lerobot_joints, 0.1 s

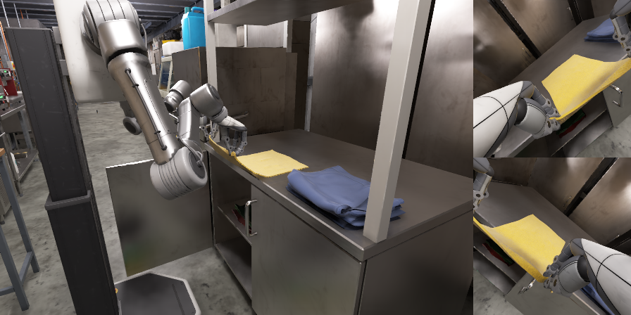R joints 9 32 -52 137 -4 -94 56, 432 -136 981, 0 0 -100, 100 10 0, 0, tips 17 41 134, 26 55 136, 7 59 136, -11 51 132. L joints 11 26 -54 135 -6 -97 55, 433 100 981, 0 0 -100, -99 11 0, 0, tips 17 -43 134, 26 -53 135, 9 -54 136, -11 -51 131. Torso joints 892. Base. Camera 19 -987 1280, 42 85 -32, 89 -45 -2
{"right_j1.pos": 9.1, "right_j2.pos": 32.2, "right_j3.pos": -52.0, "right_j4.pos": 137.0, "right_j5.pos": -3.8, "right_j6.pos": -93.8, "right_j7.pos": 56.0, "right_grip.pos": 0, "right_thumb_x.pos": 16.9, "right_thumb_y.pos": 41.0, "right_thumb_z.pos": 134.5, "right_index_x.pos": 25.8, "right_index_y.pos": 54.9, "right_index_z.pos": 135.9, "right_middle_x.pos": 7.3, "right_middle_y.pos": 59.4, "right_middle_z.pos": 136.1, "right_ring_x.pos": -11.3, "right_ring_y.pos": 51.4, "right_ring_z.pos": 131.7, "left_j1.pos": 10.7, "left_j2.pos": 26.4, "left_j3.pos": -54.2, "left_j4.pos": 134.5, "left_j5.pos": -6.5, "left_j6.pos": -96.5, "left_j7.pos": 55.0, "left_grip.pos": 0, "left_thumb_x.pos": 17.2, "left_thumb_y.pos": -42.7, "left_thumb_z.pos": 134.5, "left_index_x.pos": 26.1, "left_index_y.pos": -53.3, "left_index_z.pos": 135.5, "left_middle_x.pos": 8.8, "left_middle_y.pos": -54.0, "left_middle_z.pos": 136.4, "left_ring_x.pos": -11.2, "left_ring_y.pos": -51.0, "left_ring_z.pos": 131.4, "t1.pos": 892.1, "forward.pos": 0.0, "left.pos": 0.0, "turn_left.pos": 0.0}

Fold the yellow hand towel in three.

{"right_j1.pos": 10.2, "right_j2.pos": 32.2, "right_j3.pos": -51.0, "right_j4.pos": 136.6, "right_j5.pos": -1.3, "right_j6.pos": -94.3, "right_j7.pos": 55.4, "right_grip.pos": 0, "right_thumb_x.pos": 20.9, "right_thumb_y.pos": 76.0, "right_thumb_z.pos": 117.4, "right_index_x.pos": 19.4, "right_index_y.pos": 33.3, "right_index_z.pos": 125.2, "right_middle_x.pos": 5.6, "right_middle_y.pos": 47.2, "right_middle_z.pos": 129.9, "right_ring_x.pos": -11.3, "right_ring_y.pos": 51.4, "right_ring_z.pos": 131.7, "left_j1.pos": 11.9, "left_j2.pos": 25.9, "left_j3.pos": -53.4, "left_j4.pos": 133.6, "left_j5.pos": -4.5, "left_j6.pos": -97.7, "left_j7.pos": 54.5, "left_grip.pos": 0, "left_thumb_x.pos": 22.3, "left_thumb_y.pos": -78.9, "left_thumb_z.pos": 116.4, "left_index_x.pos": 19.3, "left_index_y.pos": -33.0, "left_index_z.pos": 125.8, "left_middle_x.pos": 5.3, "left_middle_y.pos": -41.0, "left_middle_z.pos": 129.2, "left_ring_x.pos": -11.2, "left_ring_y.pos": -50.9, "left_ring_z.pos": 131.4, "t1.pos": 892.1, "forward.pos": 0.0, "left.pos": 0.1, "turn_left.pos": 0.0}
